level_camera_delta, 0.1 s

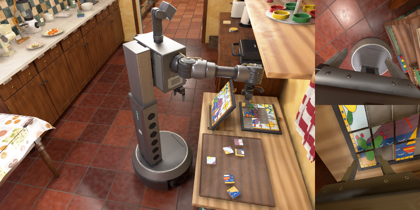R 586 1064 1291, 0 100 0, -23 0 -97, 60. L 107 1183 1567, 0 100 0, 55 0 -84, 110. Base. Camera 1826, -5 63 78, 100 7 0

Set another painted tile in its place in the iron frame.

R492477470500499500503 L500500500 B500500500
